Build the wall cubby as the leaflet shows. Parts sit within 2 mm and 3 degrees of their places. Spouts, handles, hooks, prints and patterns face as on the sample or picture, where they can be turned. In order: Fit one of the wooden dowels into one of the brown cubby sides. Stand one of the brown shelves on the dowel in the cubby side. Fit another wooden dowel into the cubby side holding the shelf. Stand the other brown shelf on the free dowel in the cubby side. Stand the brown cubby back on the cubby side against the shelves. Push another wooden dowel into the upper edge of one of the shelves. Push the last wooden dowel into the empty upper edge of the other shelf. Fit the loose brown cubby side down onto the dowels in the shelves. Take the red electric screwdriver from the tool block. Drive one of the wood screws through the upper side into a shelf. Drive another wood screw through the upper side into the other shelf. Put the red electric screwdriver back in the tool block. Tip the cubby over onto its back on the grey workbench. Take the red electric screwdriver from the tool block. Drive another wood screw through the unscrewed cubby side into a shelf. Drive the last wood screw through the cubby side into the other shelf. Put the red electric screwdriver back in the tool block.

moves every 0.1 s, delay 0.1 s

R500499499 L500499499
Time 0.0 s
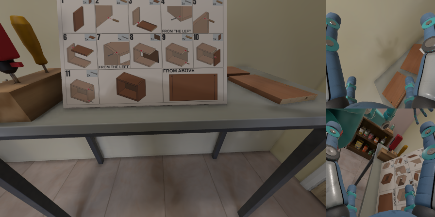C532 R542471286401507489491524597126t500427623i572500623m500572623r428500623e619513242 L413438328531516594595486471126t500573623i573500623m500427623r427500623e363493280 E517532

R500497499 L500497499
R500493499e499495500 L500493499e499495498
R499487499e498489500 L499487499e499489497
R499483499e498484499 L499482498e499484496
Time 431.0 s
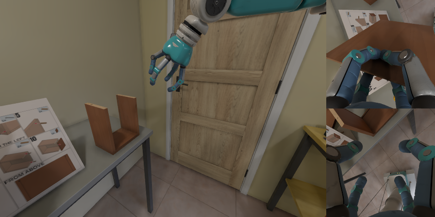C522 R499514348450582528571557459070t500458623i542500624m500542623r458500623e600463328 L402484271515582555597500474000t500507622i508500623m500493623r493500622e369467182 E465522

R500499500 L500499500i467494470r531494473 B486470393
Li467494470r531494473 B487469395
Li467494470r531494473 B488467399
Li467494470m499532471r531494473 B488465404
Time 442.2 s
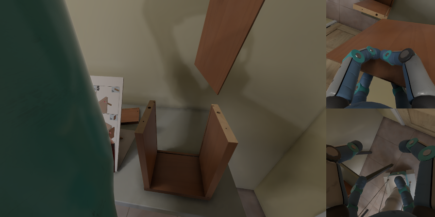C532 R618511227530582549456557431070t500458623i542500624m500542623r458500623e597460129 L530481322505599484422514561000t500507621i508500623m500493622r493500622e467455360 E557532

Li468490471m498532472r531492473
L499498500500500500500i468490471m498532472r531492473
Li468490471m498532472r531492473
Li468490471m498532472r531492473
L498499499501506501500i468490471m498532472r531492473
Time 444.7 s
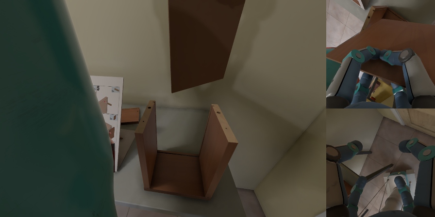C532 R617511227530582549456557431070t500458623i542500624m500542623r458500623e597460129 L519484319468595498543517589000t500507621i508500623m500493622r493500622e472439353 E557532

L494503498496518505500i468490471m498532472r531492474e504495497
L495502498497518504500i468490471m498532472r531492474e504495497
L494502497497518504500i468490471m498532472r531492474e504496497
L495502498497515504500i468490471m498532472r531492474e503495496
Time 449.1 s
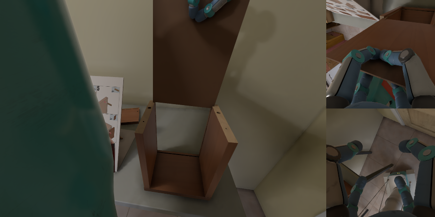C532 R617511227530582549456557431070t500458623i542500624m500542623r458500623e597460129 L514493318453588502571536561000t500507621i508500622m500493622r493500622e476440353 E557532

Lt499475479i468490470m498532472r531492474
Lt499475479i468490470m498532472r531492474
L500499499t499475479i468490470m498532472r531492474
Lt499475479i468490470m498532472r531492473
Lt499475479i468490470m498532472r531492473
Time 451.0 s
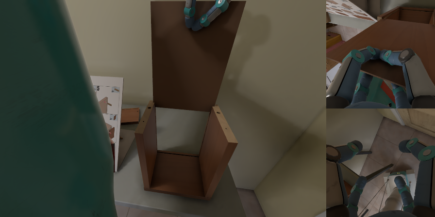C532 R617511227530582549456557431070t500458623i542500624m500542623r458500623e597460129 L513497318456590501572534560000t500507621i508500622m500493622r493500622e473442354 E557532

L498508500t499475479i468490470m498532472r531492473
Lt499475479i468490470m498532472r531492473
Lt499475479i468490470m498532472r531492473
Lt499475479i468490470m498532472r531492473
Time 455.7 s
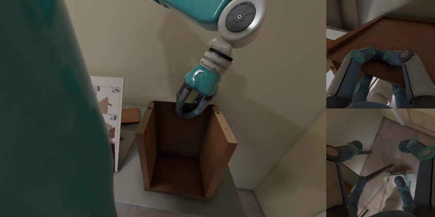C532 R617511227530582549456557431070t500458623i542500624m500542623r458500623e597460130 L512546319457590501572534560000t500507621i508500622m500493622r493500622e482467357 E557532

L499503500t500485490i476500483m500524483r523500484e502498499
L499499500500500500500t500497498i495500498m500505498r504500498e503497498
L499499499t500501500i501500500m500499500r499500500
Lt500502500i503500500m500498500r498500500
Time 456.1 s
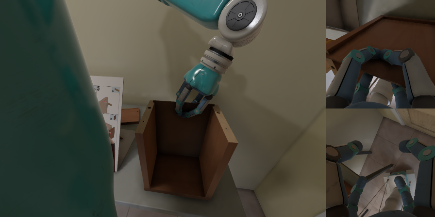C532 R617511227530582549456557431070t500458623i542500624m500542623r458500623e597460129 L512545318457590501572534560003t500508622i509500623m500492623r492500622e482465357 E557532

Lt500503499i503500499m500497499r497500499
Lt500506500i507500500m500492500r493500500
Lt500509501i509500500m500490500r491500501
Lt500510501r491500501
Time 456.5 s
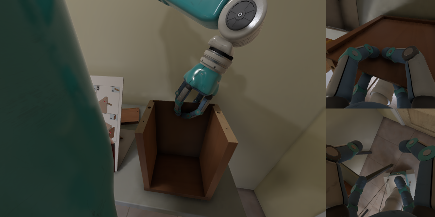C532 R617511227530582549456557431070t500458623i542500624m500542623r458500623e597460129 L512545318457590501572534560015t500514622i515500623m500486623r486500622e482465357 E557532

L500497500t500504501i504500500m500496500r495500501
L505488500r498500501
L510477499
L512471499
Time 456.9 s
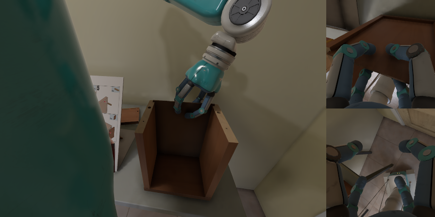C532 R617511227530582549456557431070t500458623i542500624m500542623r458500623e597460129 L515539318457590501572534560024t500519623i519500623m500482623r481500623e483463356 E557532

L514470499r501500500
L517473498499501496500
L519479495499501491500
L520486494498501486500
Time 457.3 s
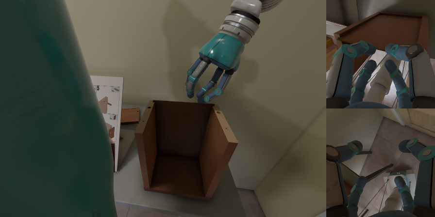C532 R617511227530582549456557431070t500458623i542500624m500542623r458500623e597460129 L522530317463593500575530559023t500518623i519500623m500482623r482500623e484458355 E557532

L520492494497502484500
L520496493497503483500
L521497493497503483500
L521496493497502483500e492498503
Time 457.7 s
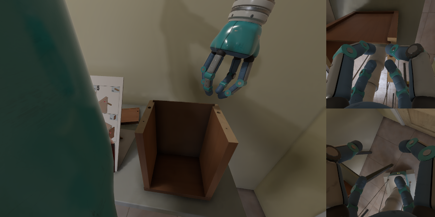C532 R617511227530582549456557431070t500458623i542500624m500542623r458500623e597460129 L532528314487599497582513556023t500518623i519500623m500482623r482500623e481457356 E557532

L520496493497502483500e493498502
L520496493497502482500
L520497493497502482500
L520497493497502483500
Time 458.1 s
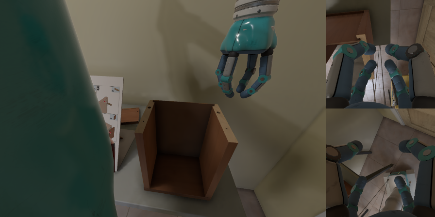C532 R617511227530582549456557431070t500458623i542500624m500542623r458500623e597460129 L541527311513599492584493553023t500518623i519500623m500482623r482500623e478457357 E557532

L520496493497502483500
L521496494497502483500
L520497493497502483500
L520497493498502483500
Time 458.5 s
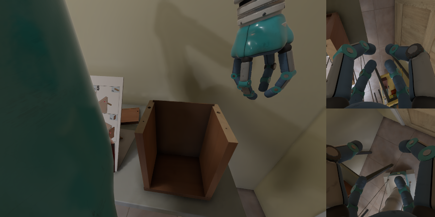C532 R617511227530582549456557431070t500458623i542500624m500542623r458500623e597460129 L551526308537592487582474551023t500518623i519500623m500482623r482500623e476461359 E557532

L519497494498502484500
L515498495498502487500
L510498496498502491500
L505498497499501495500
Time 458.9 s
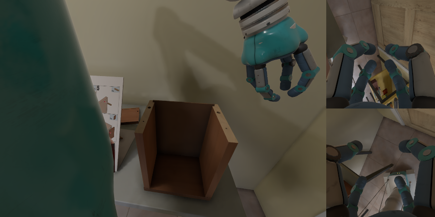C532 R617511227530582549456557431070t500458623i542500624m500542623r458500623e597460129 L559525306553583483577461550023t500518623i519500623m500482623r482500623e475465359 E557532

L501498499
hold
hold
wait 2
L499499500
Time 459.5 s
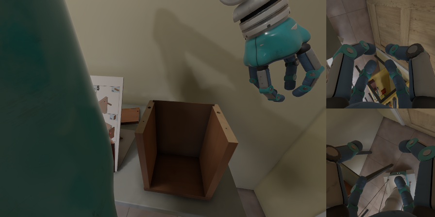C532 R617511227530582549456557431070t500458623i542500624m500542623r458500623e597460129 L559525306554582483577460550023t500518623i519500623m500482623r482500623e475465359 E557532

hold
L499499500
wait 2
B497500498
B489500490
B477500478
R496497496 B465501467
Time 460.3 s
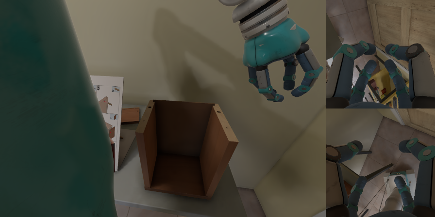C532 R617511227530582548456557431070t500458623i542500624m500542623r458500623e594460127 L559526306554582483577460550023t500518623i519500623m500482623r482500623e473465358 E557532

L496497496 B454500457
B446500449
B441499440
R499499499 L500499500 B438499433
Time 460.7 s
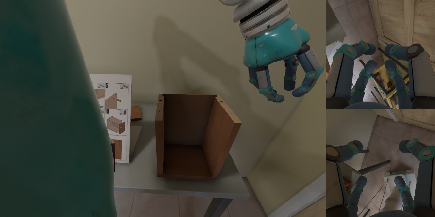C532 R618511226530582549456557431070t500458623i542500624m500542623r458500623e597460129 L559525306555582483577460550023t500518623i519500623m500482623r482500623e475466359 E557532

R500499499 B436499427
L500498499 B438499424
B443498425
B450498428
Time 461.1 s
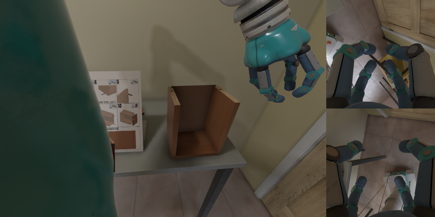C532 R618510226531582549456557431070t500458623i542500624m500542623r458500623e594460126 L559525306555582483576459550023t500518623i519500623m500482623r482500623e476466358 E557532

B459498435
B470497446
L500500502 B481497459
R502500502 B492496473
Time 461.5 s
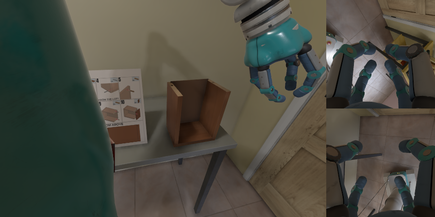C532 R618510226531582549456558431070t500458623i542500624m500542623r458500623e596460128 L559525306555582483576459550023t500518623i519500623m500482623r482500623e477466359 E557532

R502500502 B499496493
R501499503 L500500502 B504496514
B508496532
R498498501 B511497549
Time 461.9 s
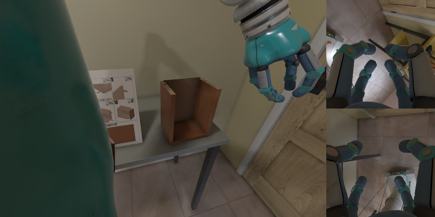C532 R617511227530582549456557431070t500458623i542500624m500542623r458500623e597460129 L559525306554582483577460550023t500518623i519500623m500482623r482500623e475465359 E557532

L499499500 B513498561
L500499502 B516500568
B520502575
R500499501 B522504580
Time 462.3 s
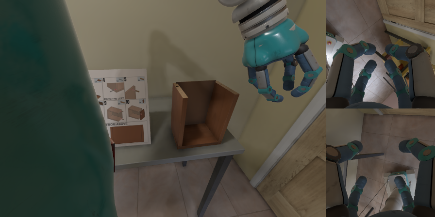C532 R617511227530582549456557431070t500458623i542500624m500542623r458500623e598460130 L559525306555582483576459550023t500518623i519500623m500482623r482500623e475465360 E557532

B523506582
R500499501 B525508579
L499499501 B526511571
L500500501 B526513561
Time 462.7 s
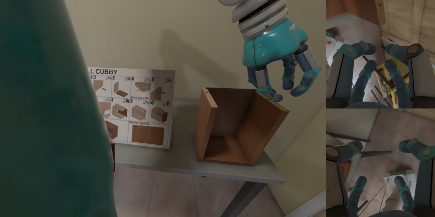C532 R617511227530582549456557431070t500458623i542500624m500542623r458500623e602460134 L559525306555582483576459550023t500518623i519500623m500482623r482500623e471465360 E557532

B525515555
B524517551
B523520546
B520521540
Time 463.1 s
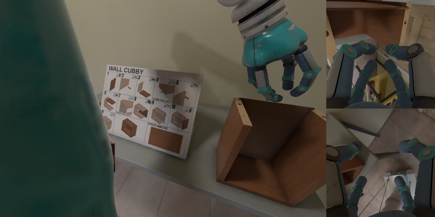C532 R618511227530582549456557431070t500458623i542500624m500542623r458500623e601460133 L559525306555582483577459550023t500518623i519500623m500482623r482500623e472465360 E557532

B517523534
B515525524
R499499498 B512526514
L501499500 B507528505
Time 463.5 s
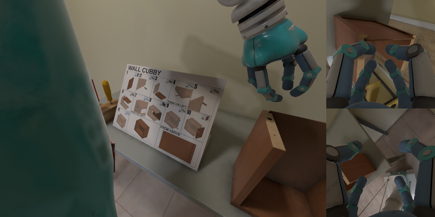C532 R617511227530582548456557431070t500458623i542500624m500542623r458500623e597460130 L559525306554582483577460550023t500518623i519500623m500482623r482500623e474465359 E557532

B503529495
hold
R497497497
hold
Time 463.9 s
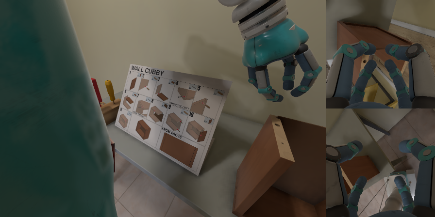C532 R617511227530582548456557431070t500458623i542500624m500542623r458500623e597460129 L559525306554582483577460550023t500518623i519500623m500482623r482500623e474465359 E557532

hold
L494495503499495501500t500499501i499500501r501500500 B500500500
L489490506497490501500t500498499i497500499m500503499r505500498
L486486509496486502500t500494497i491500496m500509496r511500495
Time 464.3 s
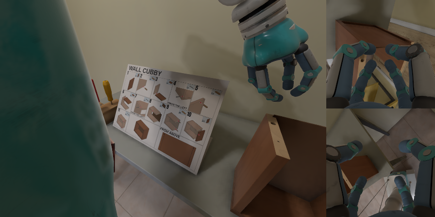C532 R617511227530582548456557431070t500458623i542500624m500542623r458500623e598460130 L558524307555582485574461554023t500518623i518500623m500482623r482500623e472464360 E557532

R498498501 L479484511495483502500t500499500i499500500m500501501r499500500
L476482512495482502500t500501501r497500501
R498498500 L478483512495482502500
L482483511495482503500
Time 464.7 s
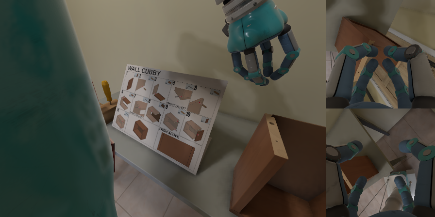C532 R617510227530582549456557431070t500458623i542500624m500542623r458500623e598460130 L549518313555583493559467574019t500516623i516500623m500484623r485500622e463460361 E557532

L482484512494482503500m500499500
L480484513494482502500
R498498498 L477485513495483502500
R499498497 L477486514495483503500
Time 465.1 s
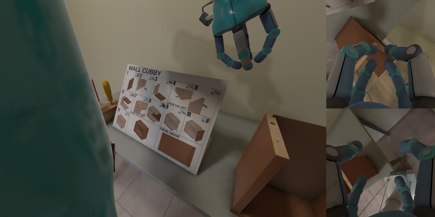C532 R617511227530582549456557431070t500458623i542500624m500542623r458500623e597460130 L541511318553585501537476590021t500517623i517500623m500483623r483500623e453455360 E557532

L477488517495482503500
L475490521495482503500
L472491523495482503500
L470493525495482503500
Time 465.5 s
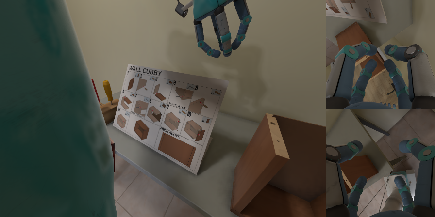C532 R617511227530582549456557431070t500458623i542500624m500542623r458500623e597460129 L529507328547588508510485598021t500517623i517500623m500483623r483500623e440451358 E557532

L468495526495482502500
L467497528495482502500
L466498530495483503500
L465498531495483503500
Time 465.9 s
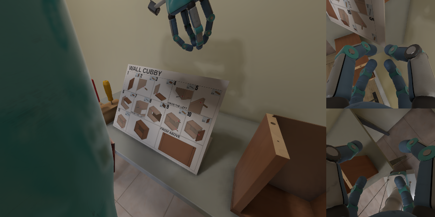C532 R617511227530582549456557431070t500458623i542500624m500542623r458500623e597460129 L516506339542590513486492599021t500517623i517500623m500483623r483500623e423448352 E557532

L464499531495482503500
L463500531495481503500
L462500530495482503500
L461500529495482503500e475497479
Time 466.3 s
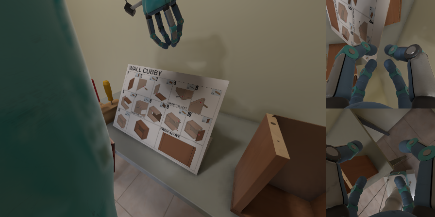C532 R617511227530582549456557431070t500458623i542500624m500542623r458500623e597460129 L501506353534593516460498592021t500517623i517500623m500483623r483500623e410445342 E557532

L461501529495482503500e479498481
L460502528495482502500e481498481
L458503527495482503500
L457502525495482503500
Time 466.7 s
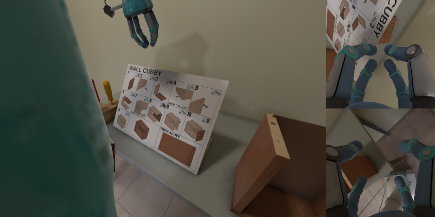C532 R617511227530582549456557431070t500458623i542500624m500542623r458500623e597460129 L484507365526595517437503577021t500517623i517500623m500483623r483500623e401444334 E557532

L457503524495482503500
L456504524495482503500
L455504524495482503500
L454505523495482503500
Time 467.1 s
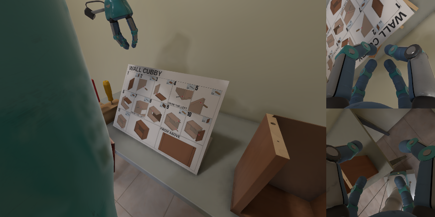C532 R617511227530582549456557431070t500458623i542500624m500542623r458500623e597460129 L465509376517597515418506557021t500517623i517500623m500483623r483500623e396442327 E557532

L453506522495482503500
L453508522495482502500e497501496
L453511522495483502500e498503499
L454517521496484503500
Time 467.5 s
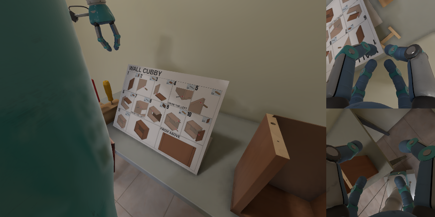C532 R617511227530582549456557431070t500458623i542500624m500542623r458500623e597460129 L444512386510599511406506533021t500517623i517500623m500483623r483500623e395442325 E557532

L456522520496484503500
L458527518496486503500
L460531516497487502500
L463536514497489502500
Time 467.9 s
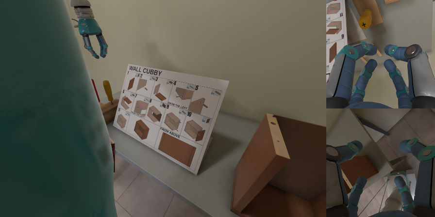C532 R617511227530582549456557431070t500458623i542500624m500542623r458500623e597460129 L425523394504600506401504510021t500517623i517500623m500483623r483500623e397444330 E557532

L465539512497490502500
L468540511498491501500
L469542510498492501500
L472544507498493501500
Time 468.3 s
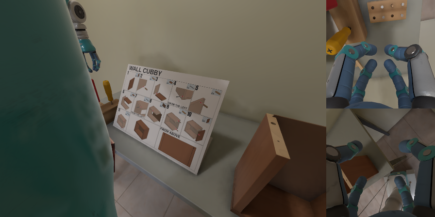C532 R617510227530582549456557431070t500458623i542500624m500542623r458500623e597460129 L409543400502600501400502494021t500517623i517500623m500483623r483500623e404449339 E557532

L476544504499495502500
L483543499500497501500
L489541495500498501500e517524519
L493535494e507524511
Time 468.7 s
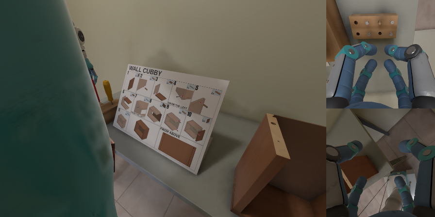C532 R617511227530582549456557431070t500458623i542500624m500542623r458500623e597460129 L401560400500600500401500488021t500517623i517500623m500483623r483500623e414457350 E557532

L494532492e501523506
L495525493e497519502
L497511496
hold
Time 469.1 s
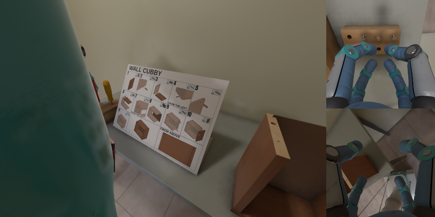C532 R617510227530582549456557431070t500458623i542500624m500542623r458500623e597460129 L399572398500600500401500488021t500517623i517500623m500483623r483500623e414465351 E557532

hold
hold
L499509498
L500519496
